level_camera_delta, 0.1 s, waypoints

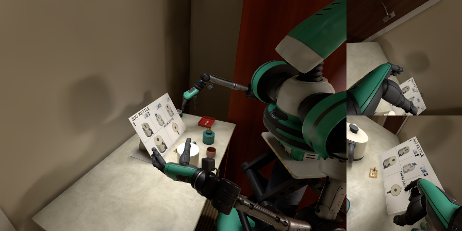R 93 504 1064, -4 100 9, -93 0 -36, 51, tips 15 1 124, 15 92 125, 6 44 74, -10 40 66, -21 39 60. L -14 359 468, -14 -14 98, 96 -27 10, 96, tips 15 12 123, 21 -106 124, 4 -106 125, -13 -107 122, -28 -104 102. Base. Camera 705, -1 46 89, 100 2 0

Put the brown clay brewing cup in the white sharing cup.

R511513472504480503501t500500500i500500500m500500500r500500500l500500500 L500500500 B500500500
